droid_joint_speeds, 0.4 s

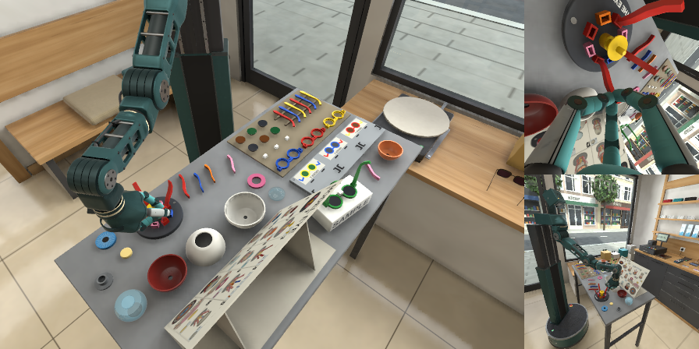R joints 12 53 42 -2 -95 -149, 555 -59 105, -47 42 -77, -55 55 63, 0, tips 0 -3 150, 8 5 152, -8 5 152. Torso joints 731. Base. Camera 1014 160 759, -65 5 -75, 7 100 1

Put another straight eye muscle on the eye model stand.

[0.00, 0.02, -0.09, 0.00, 0.08, 0.00, 1.00, 0.000, 0.000, 0.000, 0.000, 0.000, 0.000, 0.000, 0.000, 0.000, 0.000, 0.000, 0.000, 0.000]
